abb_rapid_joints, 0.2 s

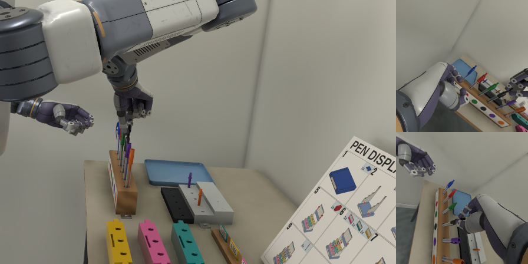R joints 110 11 -117 107 55 -53 87, 524 80 946, 11 1 -99, 88 47 10, 0, tips 16 38 124, 16 57 126, 7 44 68, -10 41 61, -22 40 55. L joints 23 73 -47 101 164 -18 -23, 537 262 900, 12 -93 -34, -99 -13 0, 7, tips 18 -31 106, 18 -63 108, 6 -44 74, -10 -41 66, -22 -39 60. Torso joints 659. Camera -258 -826 1245, 73 64 -23, 68 -73 13
T_ROB_R: MoveAbsJ [110.4,10.8,-116.7,107.0,55.0,-52.9,86.7], vmax, fine, tool0;
T_ROB_R: g_MoveTo 0.0;
T_ROB_R: Set_thumb [15.7,38.3,123.8];
T_ROB_R: Set_index [15.9,56.5,125.7];
T_ROB_R: Set_middle [6.5,44.1,68.3];
T_ROB_R: Set_ring [-10.0,41.1,60.8];
T_ROB_R: Set_little [-21.6,39.9,55.1];
T_ROB_L: MoveAbsJ [22.7,72.6,-46.6,101.4,163.8,-18.0,-22.5], vmax, fine, tool0;
T_ROB_L: g_MoveTo 6.8;
T_ROB_L: Set_thumb [17.6,-31.4,106.1];
T_ROB_L: Set_index [18.0,-62.7,108.1];
T_ROB_L: Set_middle [6.3,-43.6,73.9];
T_ROB_L: Set_ring [-9.9,-40.6,65.9];
T_ROB_L: Set_little [-21.7,-38.7,59.9];
Set_torso [659.1];

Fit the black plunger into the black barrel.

T_ROB_R: MoveAbsJ [110.3,10.9,-116.8,107.1,54.8,-52.9,86.8], vmax, fine, tool0;
T_ROB_R: Set_thumb [15.7,42.3,122.8];
T_ROB_R: Set_index [16.9,49.5,123.6];
T_ROB_R: Set_middle [6.5,44.1,68.1];
T_ROB_R: Set_ring [-10.0,41.2,60.7];
T_ROB_R: Set_little [-20.9,40.0,55.6];
T_ROB_L: MoveAbsJ [22.7,72.7,-46.6,101.7,163.8,-17.9,-22.5], vmax, fine, tool0;
T_ROB_L: g_MoveTo 7.2;
T_ROB_L: Set_thumb [17.8,-31.0,106.7];
T_ROB_L: Set_index [18.0,-62.9,108.2];
T_ROB_L: Set_middle [6.3,-43.7,74.0];
T_ROB_L: Set_ring [-9.9,-40.7,66.0];
T_ROB_L: Set_little [-21.4,-38.6,59.8];
